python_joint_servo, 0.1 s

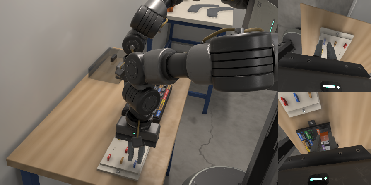R joints 101 -18 -120 60 -65 25 96, 554 73 76, 0 0 -100, 97 -26 0, 25. L joints 104 41 -124 98 -64 7 40, 530 348 49, 0 0 -100, 97 -26 0, 16. Torso joints 713. Camera 551 938 639, -2 -85 -53, -100 -1 7
right.servo_j([1.762, -0.309, -2.092, 1.055, -1.136, 0.436, 1.677])
right.gripper.move(0.025)
left.servo_j([1.812, 0.718, -2.171, 1.711, -1.109, 0.116, 0.701])
left.gripper.move(0.016)
torso.move(0.713)

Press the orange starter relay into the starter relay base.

right.servo_j([1.758, -0.308, -2.094, 1.055, -1.134, 0.432, 1.676])
right.gripper.move(0.000)
